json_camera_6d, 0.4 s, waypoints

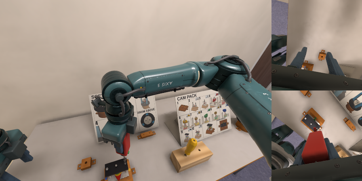R -43 170 328, 0 85 53, 29 -51 81, 42. L -353 244 302, -2 85 53, -29 -51 81, 53. Base. Head -8 32. Camera 596, 0 -85 -53
{"right": {"position": [-0.043, 0.170, 0.328], "rotation": [-0.958, -0.153, 0.242, 0.286, -0.511, 0.811], "gripper": 0.042}, "left": {"position": [-0.353, 0.244, 0.302], "rotation": [-0.956, 0.140, -0.258, -0.293, -0.508, 0.810], "gripper": 0.053}, "base": [0.000, 0.000, 0.000], "head": [-0.139, 0.557]}

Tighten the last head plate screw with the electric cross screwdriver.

{"right": {"position": [-0.056, 0.143, 0.307], "rotation": [-0.943, -0.178, 0.282, 0.333, -0.502, 0.798], "gripper": 0.030}, "left": {"position": [-0.353, 0.244, 0.302], "rotation": [-0.956, 0.140, -0.258, -0.293, -0.509, 0.809], "gripper": 0.053}, "base": [0.000, 0.000, 0.000], "head": [-0.139, 0.560]}
